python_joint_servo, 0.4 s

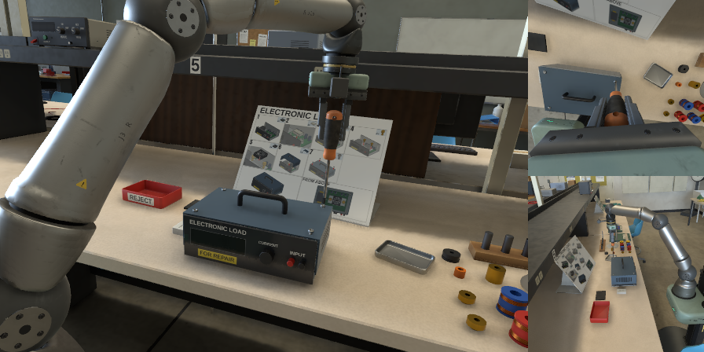R joints 26 27 -7 61 3 92 -45, 527 -285 262, 0 0 -100, 21 -98 0, 32. Torso joints 443. Base. Camera -194 -362 388, 91 28 -30, 31 -95 6
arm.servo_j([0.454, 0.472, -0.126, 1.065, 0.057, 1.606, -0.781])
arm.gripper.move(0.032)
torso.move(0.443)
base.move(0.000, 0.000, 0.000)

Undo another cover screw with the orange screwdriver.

arm.servo_j([0.338, 0.484, -0.333, 1.062, 0.151, 1.617, 0.106])
arm.gripper.move(0.022)
torso.move(0.442)
